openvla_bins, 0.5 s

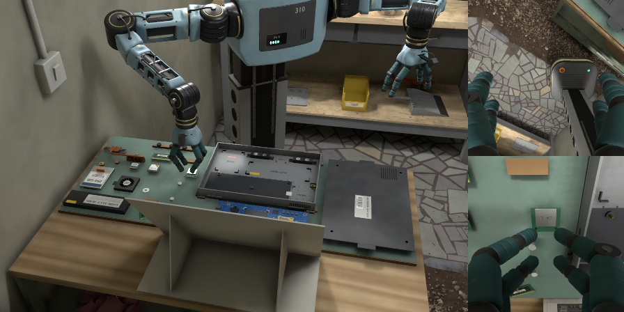R -135 27 1391, 1 86 51, 97 11 -20, 17, tips 19 -17 131, 19 17 131, -19 17 131, -19 -17 131. L 529 -214 1424, 3 80 60, -93 24 -27, 112, tips 19 66 131, 19 -66 131, -19 -66 131, -19 66 131. Base. Camera 925, -3 -80 -60

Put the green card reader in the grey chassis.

129 130 130 128 128 128 40 128 128 128 128 128 128 128 128 128 128 128 128 128 128 128 128 128 128 255 128 128 128 128 128 128 128 128 128 128 128 128 128 128 128
